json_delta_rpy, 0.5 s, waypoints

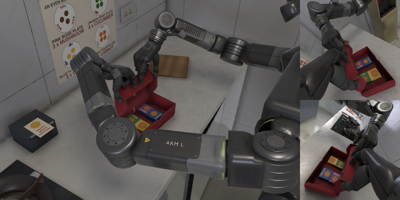R 542 -68 167, -9 17 -98, 12 98 15, 44, tips 14 3 124, 15 81 125, 6 44 72, -10 41 64, -21 39 58. L 550 48 166, -11 -15 -98, 4 99 -16, 46, tips 16 -5 124, 14 -88 125, 6 -44 74, -9 -40 66, -22 -39 59. Base. Camera 14 676 777, 45 -65 -62, -82 -57 0

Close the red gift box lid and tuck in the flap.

{"right": {"position": {"x": -26.1, "y": 1.6, "z": -9.3}, "rotation": {"roll": 3.5, "pitch": 3.7, "yaw": 6.8}, "grip": 0.33, "thumb": {"thumb_x": 1.4, "thumb_y": 3.9, "thumb_z": 0.0}, "index": {"index_x": -0.1, "index_y": 6.4, "index_z": 0.0}, "middle": {"middle_x": 0.0, "middle_y": 0.0, "middle_z": 2.4}, "ring": {"ring_x": 0.0, "ring_y": -0.4, "ring_z": 2.4}, "little": {"little_x": 0.5, "little_y": 0.0, "little_z": 0.4}}, "left": {"position": {"x": -21.3, "y": 1.8, "z": -5.7}, "rotation": {"roll": -2.0, "pitch": 3.6, "yaw": -2.4}, "grip": 0.31, "thumb": {"thumb_x": -0.6, "thumb_y": -8.3, "thumb_z": 0.0}, "index": {"index_x": 0.4, "index_y": -0.1, "index_z": -0.3}, "middle": {"middle_x": 0.0, "middle_y": 0.0, "middle_z": 0.1}, "ring": {"ring_x": -0.1, "ring_y": 0.0, "ring_z": -0.3}, "little": {"little_x": 0.2, "little_y": -0.1, "little_z": -0.6}}, "base": {"forward": 0.0, "left": 0.1, "turn_left": 0.0}}
